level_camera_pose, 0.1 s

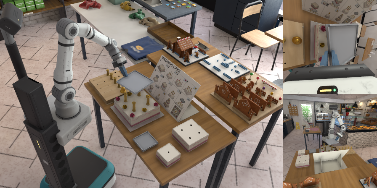R -101 1091 1442, 43 81 -41, 58 -59 -56, 11. Base. Camera 1330, 0 66 75, 100 -1 0
R475773610543581459558441444011 B500500500

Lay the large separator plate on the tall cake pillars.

R476772609540580456554441440000
